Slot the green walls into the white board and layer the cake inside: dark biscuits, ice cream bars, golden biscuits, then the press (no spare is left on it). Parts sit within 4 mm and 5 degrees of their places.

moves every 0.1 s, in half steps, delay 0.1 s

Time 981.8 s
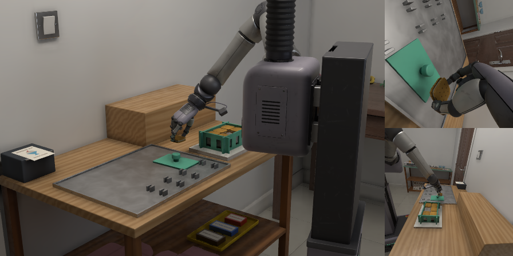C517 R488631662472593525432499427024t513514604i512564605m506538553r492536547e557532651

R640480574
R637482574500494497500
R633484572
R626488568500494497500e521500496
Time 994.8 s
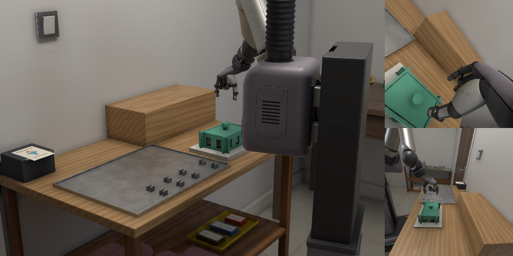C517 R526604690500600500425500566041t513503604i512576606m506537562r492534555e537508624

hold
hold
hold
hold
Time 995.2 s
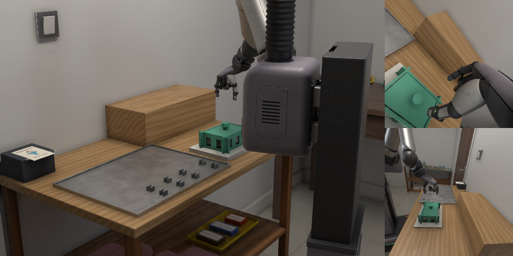C517 R526604690500600500425500566041t513503604i512576606m506537562r492534555e537508624

done
